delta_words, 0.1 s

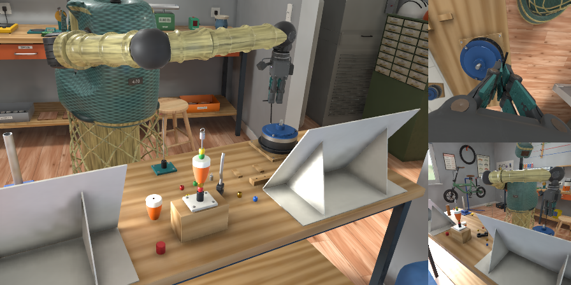R 247 430 1276, 0 100 0, -3 0 100, 3. Camera 613, 2 44 90, 100 -5 0

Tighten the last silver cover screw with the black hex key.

R right 6 near 1 cw 9 close 3
